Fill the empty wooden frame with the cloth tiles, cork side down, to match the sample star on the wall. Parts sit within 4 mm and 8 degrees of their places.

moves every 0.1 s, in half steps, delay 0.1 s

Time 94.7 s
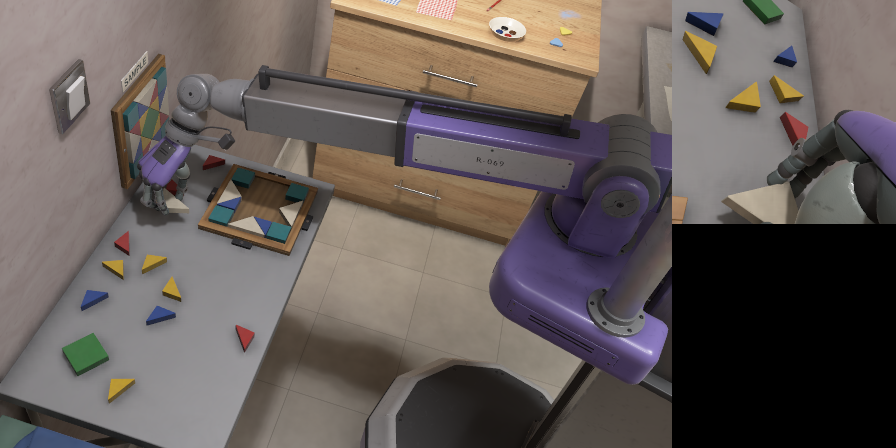C547 R451758490506600507434509426027t515527622i524568623m506570622r492528565l483531557e488702503

R587498548499476498500
R592498550499474498500
R594498552499474498500
R594498552499474498500
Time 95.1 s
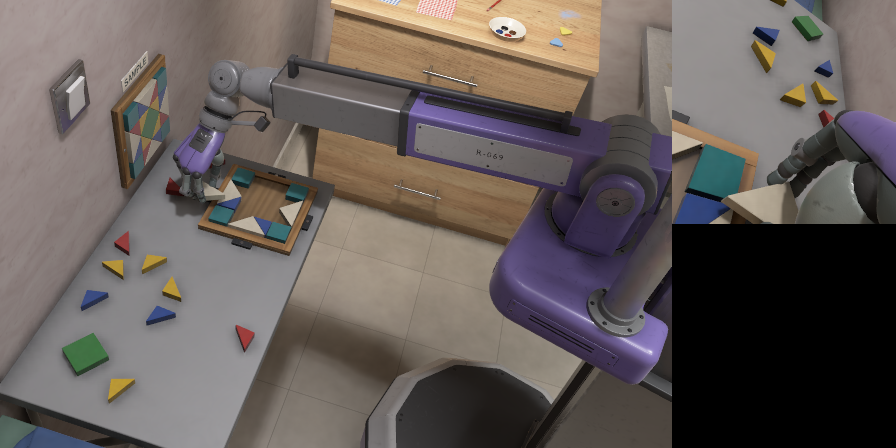C547 R468757500505600507447508416027t515527622i524568623m506570622r492528564l483531556e501701512

R592498552499474496500
R589498549499474496500
R580498545499478498500
R568502539499482498500
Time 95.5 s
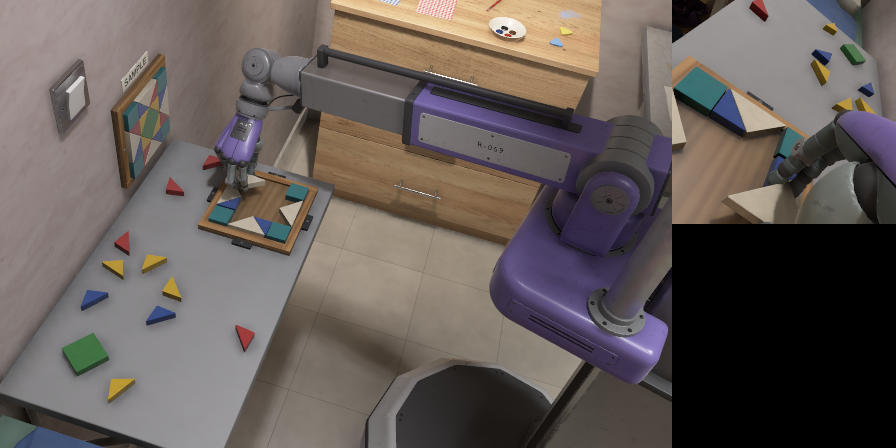C547 R487757510504600507463508407027t515527622i524568623m506570622r492528564l483531556e513701522

R550506529499486498500
R530508518499490498500
R514504506
hold
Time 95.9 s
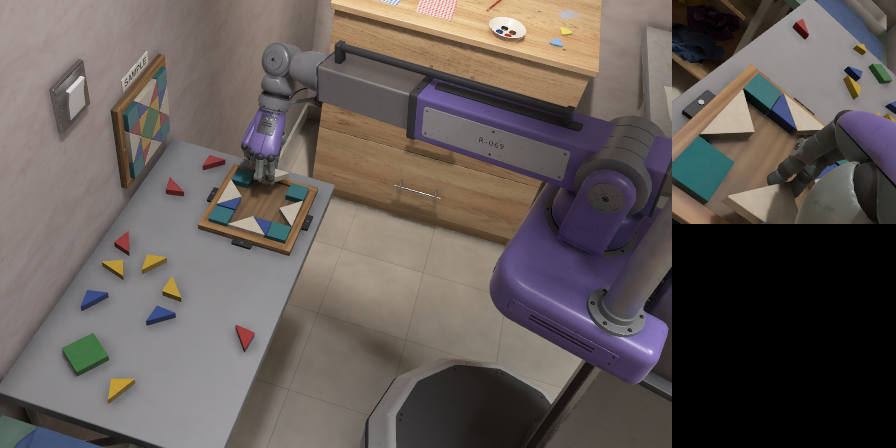C547 R497758516504600506472507404027t515527622i524568623m506570622r492528564l483531556e520702528

hold
hold
R502510501500502500500
R502520499500504500500
